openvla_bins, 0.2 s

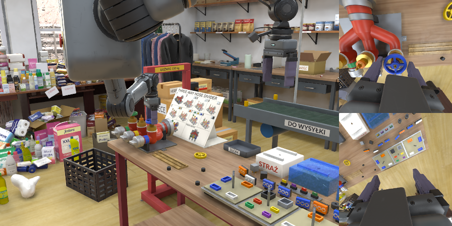R 335 -103 972, 2 97 25, 34 23 -91, 94. L -91 36 1613, 2 97 26, 37 24 -90, 71. Base. Camera 606, -2 -97 -25

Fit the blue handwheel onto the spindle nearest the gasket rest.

128 128 128 128 128 128 255 128 125 127 128 128 128 191 128 128 128
